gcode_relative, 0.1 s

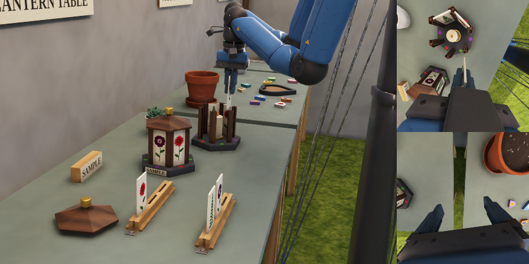R 408 -490 216, 5 -4 -100, 9 -99 5, 94. L 369 -75 215, 3 -2 -100, -99 14 -3, 7. Base. Camera 279 1402 538, 12 -94 -30, -99 -14 4

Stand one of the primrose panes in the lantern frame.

T2 G91 G1 X-2.8 Y-17.8 Z-0.8 A0.4 B0.3 C0.0 S0.3
